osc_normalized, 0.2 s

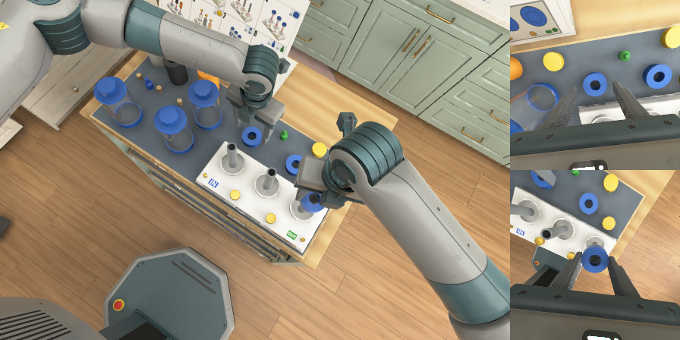R 548 -200 179, 0 0 -100, 33 -94 0, 55. L 652 24 66, 0 0 -100, 0 -100 0, 75. Base. Camera 350 -139 785, 28 13 -95, 55 -83 5

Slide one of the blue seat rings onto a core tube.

[0.002, 0.003, -0.276, 0.000, 0.000, 0.000, 0.30, 0.000, 0.000, -0.087, 0.000, 0.000, 0.000, -0.18, 0.000, 0.000, 0.000]
